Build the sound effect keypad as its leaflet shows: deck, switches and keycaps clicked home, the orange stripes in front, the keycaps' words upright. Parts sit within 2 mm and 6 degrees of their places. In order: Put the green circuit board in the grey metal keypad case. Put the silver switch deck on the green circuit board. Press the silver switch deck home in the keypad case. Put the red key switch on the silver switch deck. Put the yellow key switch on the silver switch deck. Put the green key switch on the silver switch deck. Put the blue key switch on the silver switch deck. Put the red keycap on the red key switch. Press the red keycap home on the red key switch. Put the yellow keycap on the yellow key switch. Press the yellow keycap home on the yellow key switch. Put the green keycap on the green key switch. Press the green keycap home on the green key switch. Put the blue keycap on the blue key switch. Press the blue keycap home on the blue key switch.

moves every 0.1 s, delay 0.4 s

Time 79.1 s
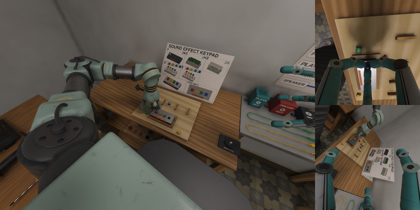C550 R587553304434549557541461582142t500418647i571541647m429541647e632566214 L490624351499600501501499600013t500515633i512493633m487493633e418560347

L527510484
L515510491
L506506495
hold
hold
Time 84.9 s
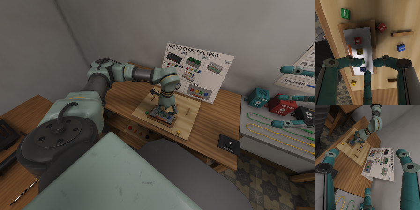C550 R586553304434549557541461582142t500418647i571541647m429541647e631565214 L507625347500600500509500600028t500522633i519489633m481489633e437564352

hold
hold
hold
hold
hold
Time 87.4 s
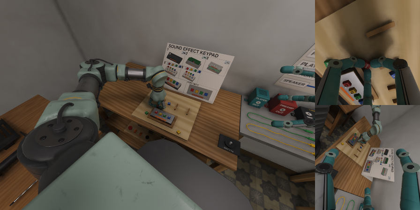C550 R587553304434549557541461582142t500418647i571541647m429541647e632565214 L497634363500600500533500594015t500516633i513493634m486492634e429564350

L500492499
L499487499i495503497
L499485499501501500500
L499486498501505500500
L499489496500511500500
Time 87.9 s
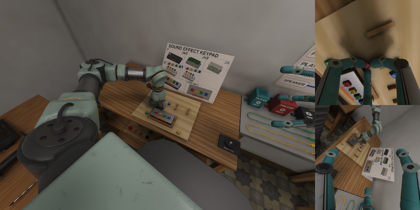C550 R586553304434549557541461582142t500418647i571541647m429541647e632565214 L497634363500600500533500594016t500516632i513493633m486492632e429564350

L499491493500523500500
L498491491500533501500
L498490489500542501500
L497490488500546501500
L497491487500548500500
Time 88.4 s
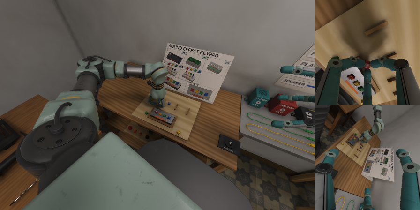C550 R586553304434549557541461582142t500418647i571541647m429541647e632565214 L497629362500600501541499591016t500516632i513493633m486492632e428561350

L497492487500548500500
L498494487500548500500
L498494487500548501500
L498495487500548501500m505504496
L497496487500548501500
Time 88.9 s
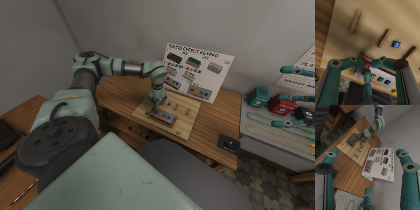C550 R586553304434549557541461582142t500418647i571541647m429541647e632565214 L496625357500600501589500545016t500516632i513493633m486492632e427557350

L497497487500548500500
L497498487500548500500
L497499488500546500500
L498500489500543501500
L499501491500533501500
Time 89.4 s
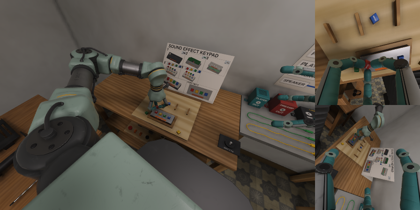C550 R587553304434549557541461582142t500418647i571541647m429541647e632565214 L495624352500600501596500472016t500516632i513493633m486492632e426553351

L499501493500522500500e504496501
L499501496500511500500e502497501
Le502496501
hold
L500498500500500500500
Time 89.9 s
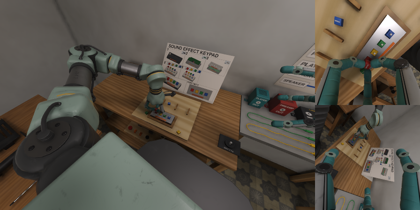C550 R587553304434549557541461582142t500418647i571541647m429541647e632565214 L494624347500600501560501420016t500516632i513493633m486492632e426550351

hold
hold
L499500500500501500500
L499502500500502500500
L499503500
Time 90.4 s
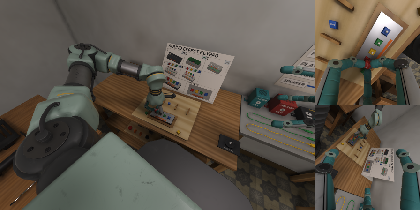C550 R587553304434549557541461582142t500418647i571541647m429541647e632566214 L494625347500600501555501416016t500516632i513493633m486492632e426549351

L500503500
L500503499
L500503499
L499502499
L499501499t500497499i496502498m504503497
Lt500499499i499501499m501501499
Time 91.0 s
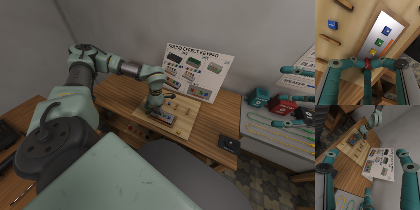C550 R586553304434549557541461582142t500418647i571541647m429541647e632566214 L494626347500600500553500415016t500516632i513493633m486492632e426549351

L500500499t500501500i501500500m499499500
Lt500502500i502499500m498499500
Lt500504500i503498500m497498500
Lt500503500
Lt500501500i503498500
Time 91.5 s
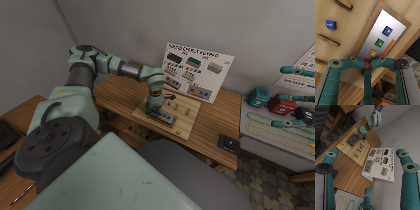C550 R587553304434549557541461582142t500418647i571541647m429541647e632566214 L494627347500600501553501415016t500517633i513493633m486493632e426550351

hold
Li501499500
L499495499
L499492499t500495500i496502500m504501500
L499491499t500498499i498501499m502501499
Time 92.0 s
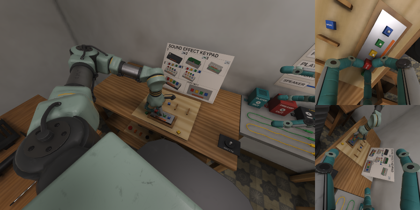C550 R586553304434549557541461582142t500418647i571541647m429541647e632566214 L494627347500600501553501415023t500520632i517491633m483491632e426550351

L500493499t500496498i495503497m505502497
Lt500501500i499500500m501500500
Lt500499500i497501499m502501500
Lt500499501i500500501m500501502
Lt500499500i499501500m501501500
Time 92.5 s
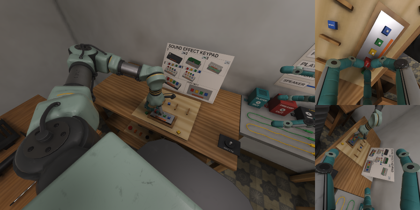C550 R586553304434549557541461582142t500418647i571541647m429541647e632566214 L494625347500600501553500415018t500517632i515492632m485491632e426549351

Lt500499501i500500501m500500501
Lt500498499i497502498m504502498
Lt500496501i497502501m504502501
Lt500496501i497502501
Lt500496501i497502501m503502501
Lt500495500i496502500m504503500
Lt500495500i496502500m505503500
Lt500495500i496502500m505502500
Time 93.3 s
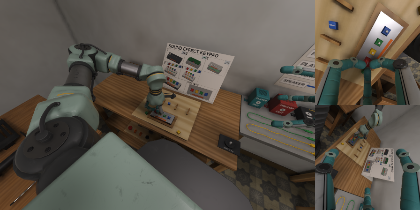C550 R587553304434549557541461582142t500418647i571541647m429541647e632566214 L494625347500600501553500415010t500514632i511494631m489494632e426549351

L499501500t500498498i498501498m503501498
L500504500t500496497i496503497m504503496
L500508500m505503496
L500510499
L499513499t500489492i486508489m514509488
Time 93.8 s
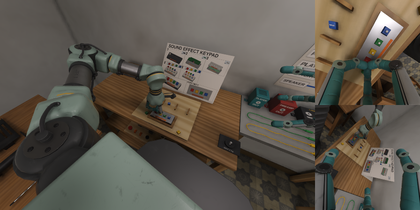C550 R587553304434549557541461582142t500418647i571541647m429541647e632566214 L494625347500600500553500415000t500508634i507496633m493496634e426549351

L499516499499501500500t500482486i478513478m523514477
L499515500t500478481i474515471m527517470
Lt500479483m526516472
L499514500i474515473
hold
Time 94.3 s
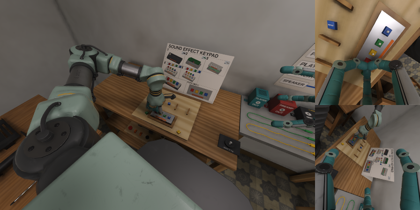C550 R587553304434549557541460582142t500418647i571541647m429541647e632566215 L494627348500600501553501415000t500507632i506496631m494495632e426550351

hold
L499507500t500480483
L499500500t500481484i475515474m526516473
L499493500500500500500t500487489i481511482m519512482
L499487499t500497497i493504494m507505494
L503485495500497499500t500514502i510494501m490495501
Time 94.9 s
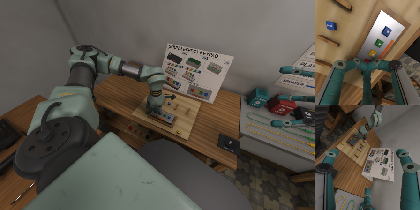C550 R590558304435549558543460581142t500418647i571541647m429541647e633570214 L498631349500600500551500414000t500505631i506496631m494495631e430555354

L508487489500494500500t500516502i513492501m487493501
L519493480500489500500
L528497472500484500500t500505500m493496501
L536501466500481500500
L539503463500478500500
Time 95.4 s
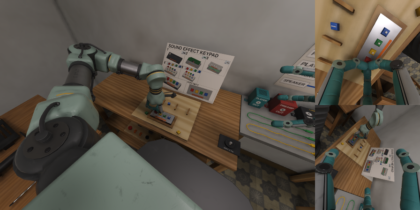C550 R586553304434549557541461582142t500418647i571541647m429541647e632565214 L495623346501600500554500416006t500512632i509495631m491495631e426549350

L540505461500478500500
L539507461500477499500
L538509463500478499500
L535510466499480499500
L527510474499484500500
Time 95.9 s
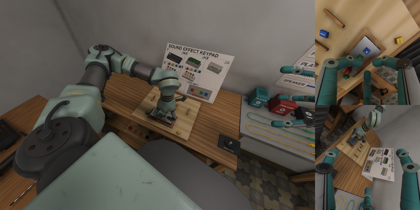C550 R587553304434549557541461582142t500418647i571541647m429541647e632566214 L509623334500600500575500433027t500521633i519489633m482489633e441551354

L518509482500489500500
L508506491
hold
L499500499
hold
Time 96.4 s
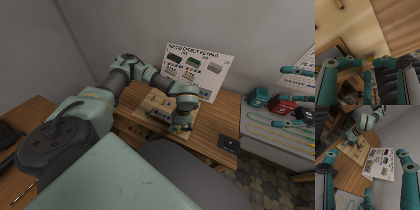C550 R586553304434549557541461582142t500418647i571541647m429541647e631565214 L524628319500600500591500459027t500521633i519489633m482489633e463560355

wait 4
L499499500
hold
hold
L497504500
L496508499500501500500
L495511499
L497511499
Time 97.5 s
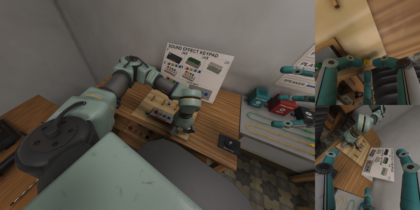C550 R586553304434549557541461582142t500418647i571541647m429541647e631566214 L526629318500600500592500461027t500521633i519489633m482489633e467562354

L499509500
L500507500t500495500i497502500m504502500
Lt500494500i496503500m504503500
Lt500494500i496503500m504503500
L499499499t500496500i496502500m505503500
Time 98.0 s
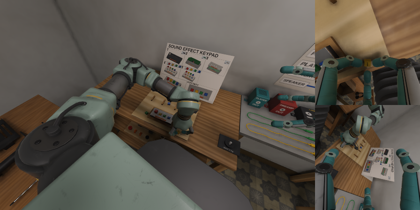C550 R586553304434549557541461582142t500418647i571541647m429541647e631566214 L525633318500600500592501461027t500521633i519489633m482489633e466564354

Lt500496500i496502500m505503500
Lt500500499i499500499m501501499
Lt500498498i496502497m504502497
Lt500496496i494504495m506503495
hold
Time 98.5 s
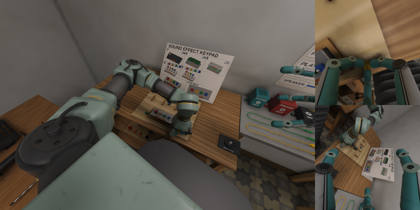C550 R586553304434549557541461582142t500418647i571541647m429541647e631566214 L525635318500600500592500460016t500515633i515492633m486492633e466565354

L499496499
L499493499
L499488500i494503496
L498485500
L497485502500495499500
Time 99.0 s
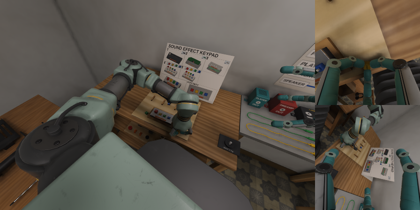C550 R586553304434549557541461582142t500418647i571541647m429541647e631566214 L525635318500600500592500461016t500515633i515492633m487492633e466565354

L494488505500488499500
L488490511499476500500
L483490516499465500500
L479490520499456500500
L477491522500451500500
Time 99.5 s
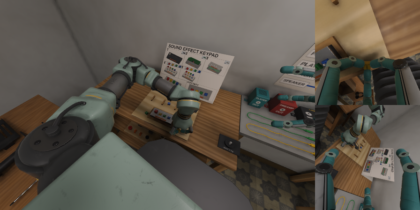C550 R586553304434549557541461582142t500418647i571541647m429541647e631566214 L525630318500600500592500462016t500515633i515492633m487492633e465562354

L476492523500450500500
L477493523500450500500
L477494523500450500500
L477495523500449500500
L477496523500449500500
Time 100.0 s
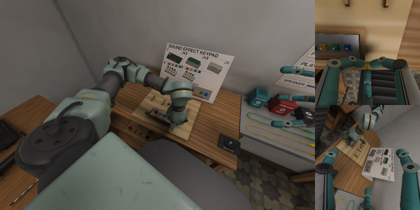C550 R586553304434549557541461582142t500418647i571541647m429541647e631566214 L517626325500600500599500515016t500515633i515492633m487492633e454563354

L477497523500450500500
L478499522500452500500
L479500520500456500500
L484501515500465500500
L489502509500477500500
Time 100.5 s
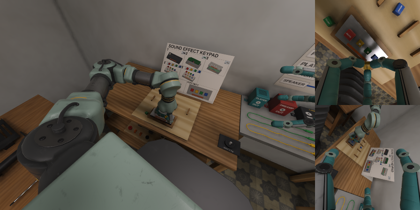C550 R586553304434549557541461582142t500418647i571541647m429541647e631566214 L507624336500600500558500581016t500515633i515492633m487492633e439566352

L495502504500488500500
hold
hold
hold
hold
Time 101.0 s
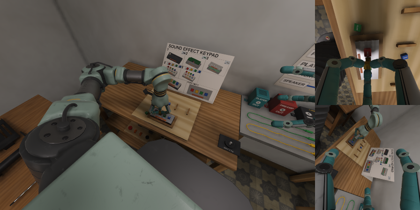C550 R587553304434549557541461582142t500418647i571541647m429541647e632566214 L499624344501600500500500600016t500515633i515492633m487492633e429568349

hold
L500498499
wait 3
L501500499t500496498i494504496m505504497
L502501500500501500500
L501503500
L500503500
L499503499
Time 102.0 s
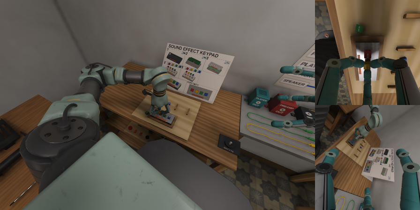C550 R586553304434549557541461582142t500418647i571541647m429541647e632566214 L499625345500600500496500600016t500515633i515492633m487492633e429568349

L500502499
L500502499
L500502499t500497498i495503497m504503497
Lt500499499i498501499m501501499
Lt500501500i500499500m499499500
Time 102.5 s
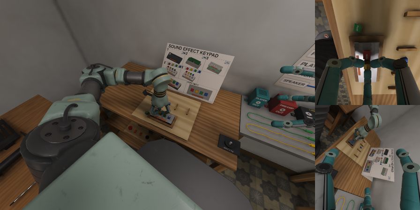C550 R586553304434549557541461582142t500418647i571541647m429541647e632566214 L499626345500600500497500600016t500515633i515492633m487493633e429569349

Lt500502500i502498500m498498501
L499500499t500504500i503498500m496498501
Li503498500m496498501
Li501499500
Lt500501500
